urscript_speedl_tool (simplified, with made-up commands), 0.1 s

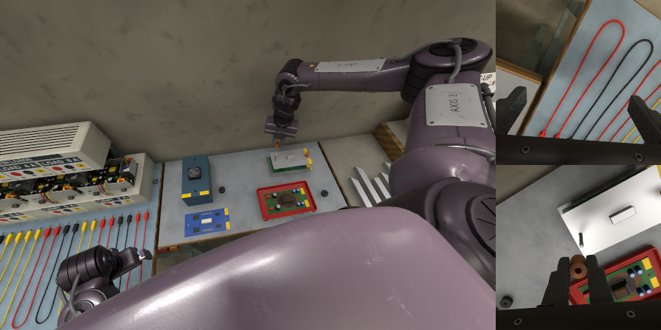R 119 568 458, 0 100 0, 97 0 -23, 17. L -355 615 24, -18 98 4, -83 -13 -55, 110. Base. Camera 747, 0 85 53, 100 0 0

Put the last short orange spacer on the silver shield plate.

right: speedl(in_tool([0.002, 0.009, 0.103, 0.00, -0.02, -1.13]), a=5)
right: rq_move(239)
left: speedl(in_tool([-0.004, -0.004, 0.001, 0.00, 0.00, 0.00]), a=5)
left: rq_move(0)
set_base([0.000, 0.000, 0.00])
